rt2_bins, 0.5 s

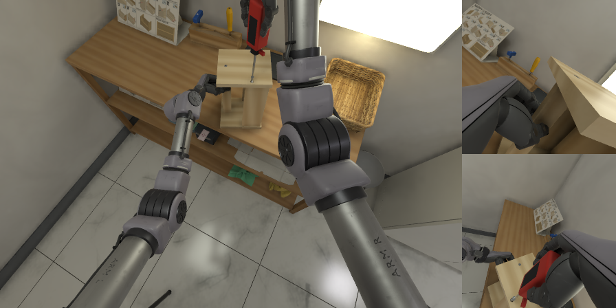R 692 -58 1235, -7 7 -99, 83 56 -2, 35, tips 12 21 124, 23 70 125, 5 72 125, -13 74 122, -32 65 110. L 765 20 955, 25 -88 -41, -96 -28 -1, 9, tips 15 -35 124, 21 -57 125, 5 -59 125, -12 -62 121, -29 -53 109. Base. Head 0 66. Camera 220 0 1545, 41 0 -91, 0 -100 0

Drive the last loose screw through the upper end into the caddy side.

0 128 129 127 128 128 128 201 129 128 128 128 128 128 128 128 128 128 128 128 128 128 128 128 128 128 128 128 128 255 128 128 128 128 128 128 128 128 128 128 128 128 128 128 128 128 128 128 128 128
